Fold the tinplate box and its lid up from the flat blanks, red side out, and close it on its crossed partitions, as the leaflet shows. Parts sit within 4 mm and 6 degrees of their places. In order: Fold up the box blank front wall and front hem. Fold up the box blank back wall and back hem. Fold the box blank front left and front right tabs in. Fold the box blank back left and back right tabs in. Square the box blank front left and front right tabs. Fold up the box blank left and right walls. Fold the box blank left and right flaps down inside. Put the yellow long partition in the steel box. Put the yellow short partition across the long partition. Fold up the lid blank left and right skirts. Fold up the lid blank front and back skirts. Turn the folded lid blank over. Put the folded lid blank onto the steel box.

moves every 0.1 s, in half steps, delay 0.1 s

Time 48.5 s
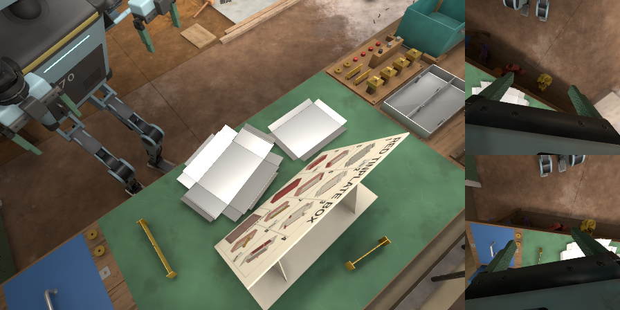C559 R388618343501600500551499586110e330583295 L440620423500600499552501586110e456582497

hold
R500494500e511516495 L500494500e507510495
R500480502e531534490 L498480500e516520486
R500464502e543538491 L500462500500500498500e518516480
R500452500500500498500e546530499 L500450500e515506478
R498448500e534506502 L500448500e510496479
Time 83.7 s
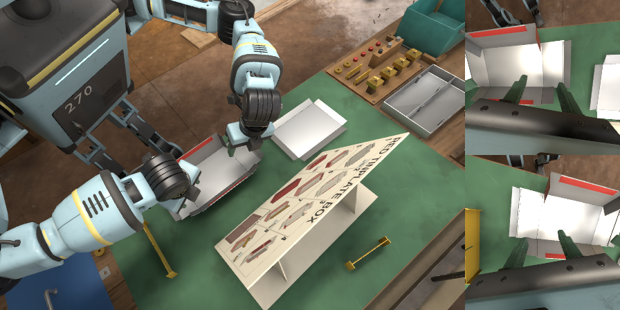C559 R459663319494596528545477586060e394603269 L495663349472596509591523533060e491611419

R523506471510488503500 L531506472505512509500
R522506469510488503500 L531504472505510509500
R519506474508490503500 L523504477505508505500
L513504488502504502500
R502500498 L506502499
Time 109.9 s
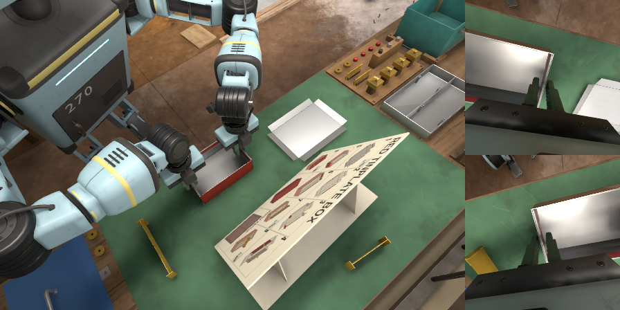C559 R455671331500600499580501560016e405599277 L491671357500600500580500560015e495613434

R488430483 L508430513
R469442457 L526438535
R453466431 L545462557
R443490414 L557484570
R439504409500500502508e403500447 L560498577e503492574
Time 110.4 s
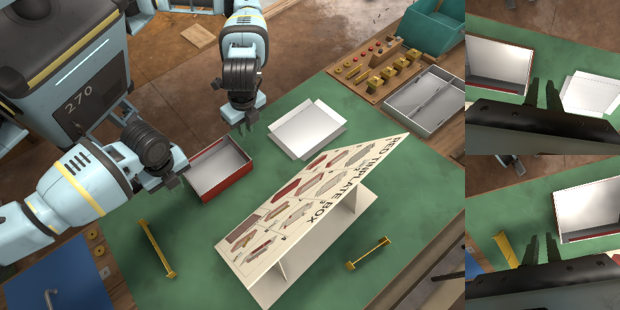C559 R446658317500600499580500560016e390592267 L499657368500600500580500560015e497606445

R436508405e400500454 L562500579e499490573
R439514411e403506463 L562500577e496494567
R444528418e410514470 L562502577e493496563
R458528439 L548502561
R481514472500500500500 L524500529
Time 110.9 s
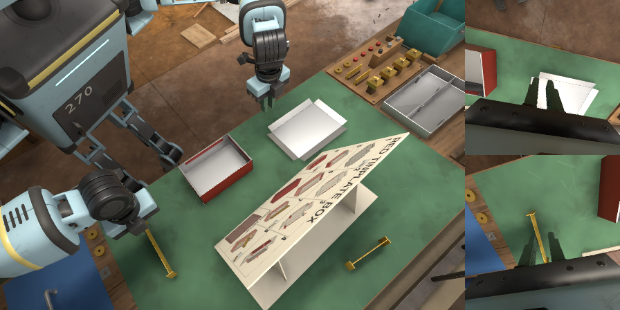C559 R432663296500600500580500560024e369593258 L514657387500600500580500560015e496605460

hold
hold
L500500500
hold
hold
L500498500
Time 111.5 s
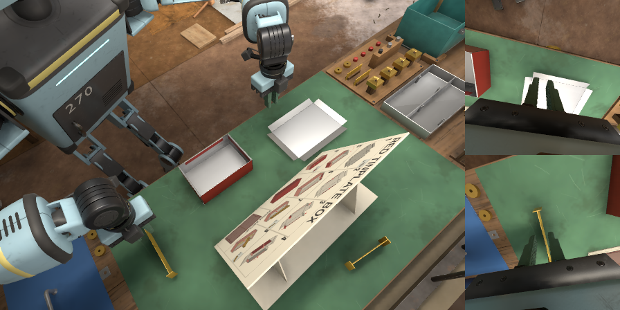C559 R431663295500600500580500560024e365594257 L516657389500600500580500560015e495605463

hold
hold
hold
R500514500
R500528502
R500540502
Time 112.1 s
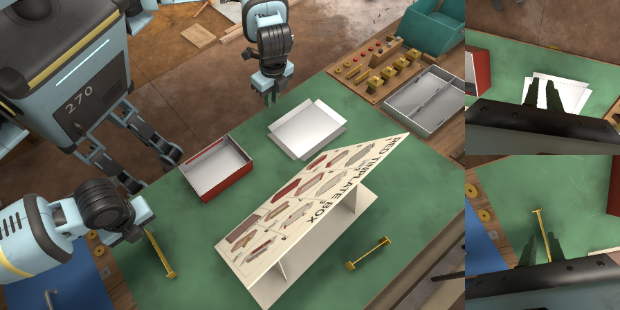C559 R431665295500600500580500560024e366596257 L516657389500600500580500560015e495605463

R500542502
R500532500
R500520500500500500476
hold
hold
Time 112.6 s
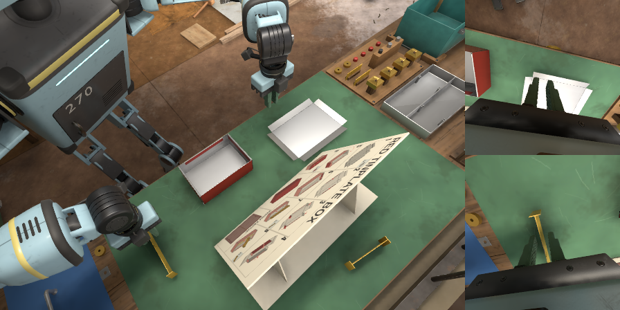C559 R431673295500600500580500560023e367599257 L516657389500600500580500560015e495605463

R500500500
R500494500
R502456502
R507420507500504500500e498460500
R521416526500522500500e523456507
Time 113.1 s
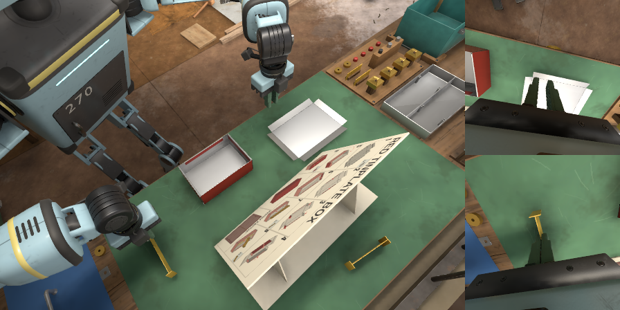C559 R431667295500600500580500560000e366595257 L516657389500600500580500560015e495604463

R540436546500544500500e552464516
R556466562500558500500
R565486571500566500500
R565496575500568500500
R567494575500566498500
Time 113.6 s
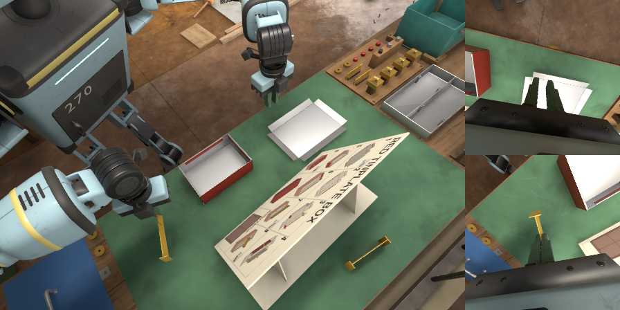C559 R444655310500600500599500517000e387590265 L516657389500600500580500560015e495604463

R567496575500566498500e585490552
R566498577500568500500
R565496575500568500500
R567496575500568498500
R565498575500566498500
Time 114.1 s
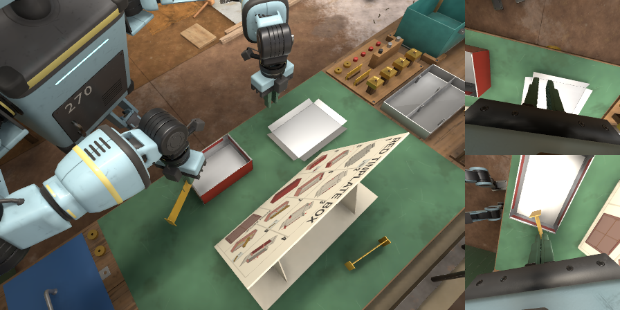C559 R462654330499600500589501455000e408589281 L516657389500600500580500560015e495604463

R565502575500564498500
R565514573500550498500
R560526567500532498500e551514576
R537520542500516498500
hold
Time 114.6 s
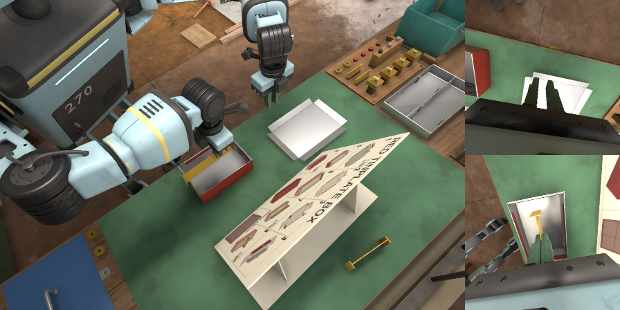C559 R479658349500600500561500421000e423592300 L516657389500600500580500560015e495604463

hold
hold
R500500500
hold
R500500500
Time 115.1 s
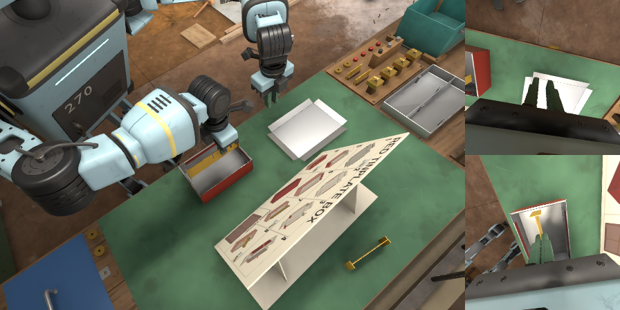C559 R480658350500600500560500420000e423591300 L516657389500600500580500560015e495604463

R500502498
R500506498
R500512498
R500520498
R500530500
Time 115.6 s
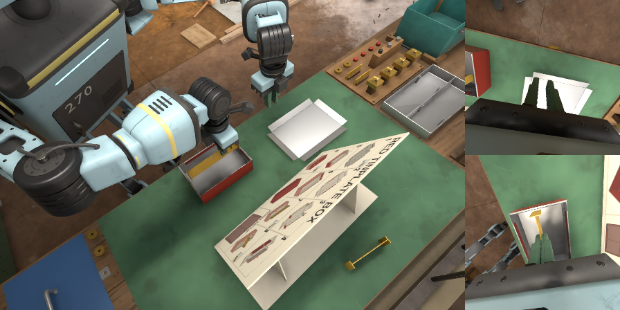C559 R480660349500600500560500420000e422592299 L516657389500600500580500560015e495604463

R500538500
R500542500
R500542500
R500536500
R500526500
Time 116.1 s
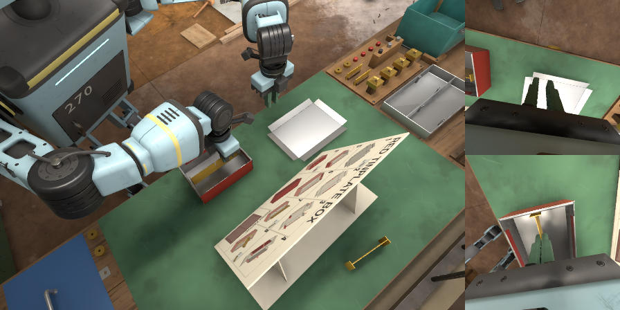C559 R480670349500600500560500420000e423598300 L516657389500600500580500560015e495604463

R500516500
R500510502
hold
R500502500
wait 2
R500502500500500500516 L487500546
